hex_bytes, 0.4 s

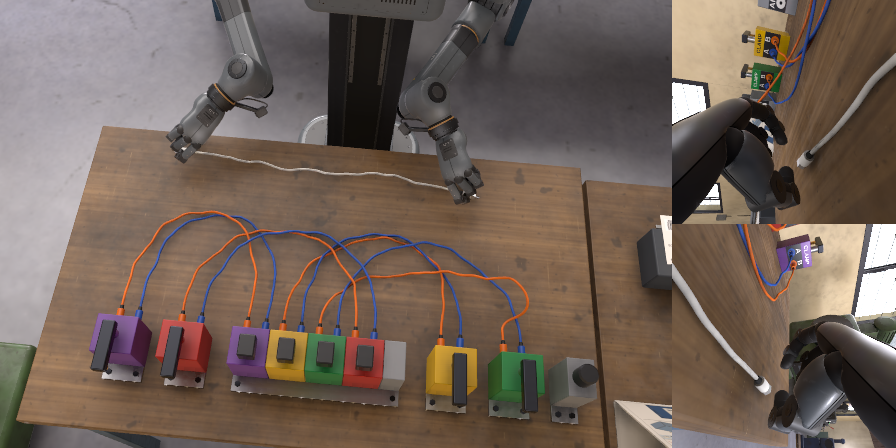R -319 1200 756, -68 73 5, -30 -22 -93, 15, tips 17 24 107, 26 68 109, 6 44 75, -13 40 67. L 320 1200 651, 65 73 -22, 8 22 97, 15, tips 17 -24 108, 26 -68 109, 6 -44 75, -13 -41 66. Base. Camera 1234, 2 90 43, 100 -2 0

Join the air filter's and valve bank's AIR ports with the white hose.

7E07A87F7800800800D7F8008008008008008008008008008008008007F285A7F2800800800D65800800800800800800800800800800800800843800801
